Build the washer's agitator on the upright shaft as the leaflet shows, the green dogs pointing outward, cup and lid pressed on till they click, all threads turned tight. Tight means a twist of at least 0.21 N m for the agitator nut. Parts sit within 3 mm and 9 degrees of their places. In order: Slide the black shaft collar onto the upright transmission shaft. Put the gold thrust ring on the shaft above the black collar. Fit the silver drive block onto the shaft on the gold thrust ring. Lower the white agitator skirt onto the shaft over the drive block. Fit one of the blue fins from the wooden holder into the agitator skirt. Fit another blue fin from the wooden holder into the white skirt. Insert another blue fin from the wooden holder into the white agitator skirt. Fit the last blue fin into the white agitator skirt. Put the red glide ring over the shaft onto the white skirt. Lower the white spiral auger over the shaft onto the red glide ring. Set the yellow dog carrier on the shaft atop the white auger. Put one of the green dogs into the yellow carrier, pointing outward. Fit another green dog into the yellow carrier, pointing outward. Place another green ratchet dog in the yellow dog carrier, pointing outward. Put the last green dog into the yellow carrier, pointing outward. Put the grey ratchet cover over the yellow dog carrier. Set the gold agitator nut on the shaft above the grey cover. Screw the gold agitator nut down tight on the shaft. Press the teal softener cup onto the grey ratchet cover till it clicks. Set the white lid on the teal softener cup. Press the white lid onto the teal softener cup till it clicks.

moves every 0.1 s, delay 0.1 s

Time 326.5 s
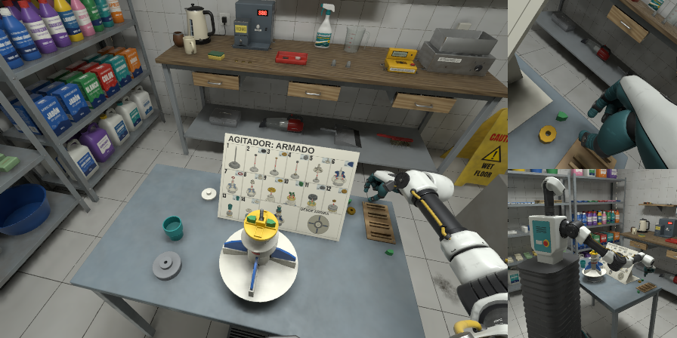C543 R602656382481597511490487599011t515528624i515565626m506543574r490540566l479539559e599598275 E482542

B490485501
hold
hold
hold
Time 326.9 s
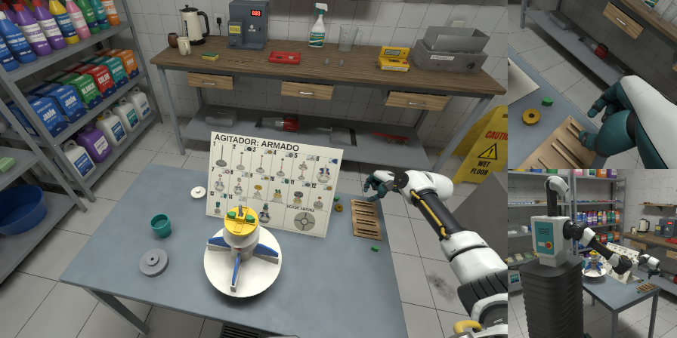C543 R600656383480597512491486599011t515528624i515565626m506543574r490540566l479539559e595598276 E482542

hold
hold
hold
hold
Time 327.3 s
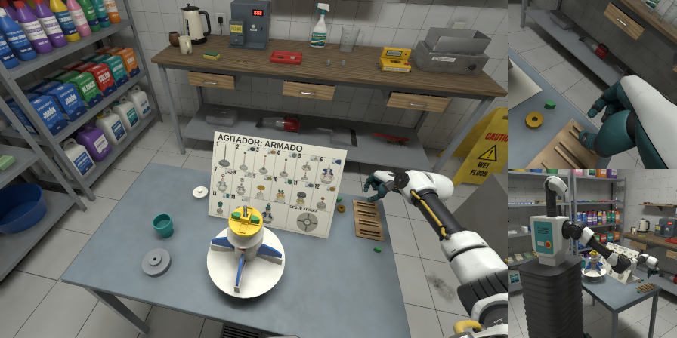C543 R602656382481597511491487599011t515528624i515565626m506543574r490540566l479539559e598598276 E482542

hold
hold
R486503509496496499500
R473509519493492498500
